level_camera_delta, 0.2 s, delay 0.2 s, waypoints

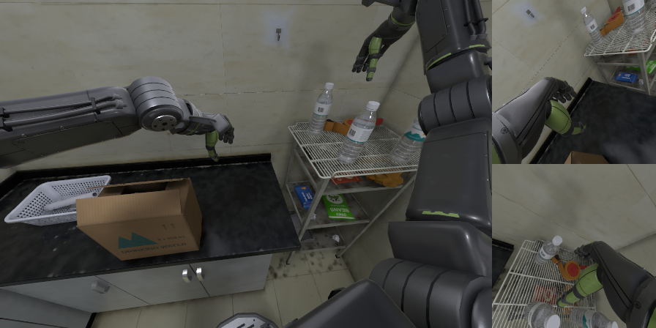R 380 124 600, 0 100 0, 16 0 99, 96, tips 15 -12 123, 21 106 124, 4 107 126, -12 107 122, -28 103 103. L -67 269 381, 9 98 19, -41 21 -89, 57, tips 15 -11 124, 21 -83 125, 4 -83 125, -12 -84 122, -27 -86 109. Base. Head -23 41. Camera 1444, 0 65 76, 100 0 0

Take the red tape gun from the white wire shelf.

R501501501t499500500i500500500m500500500r500500500l500501499 L500500500500500500501t500500500i500500500r500500500l500500500 B504427494 E505500
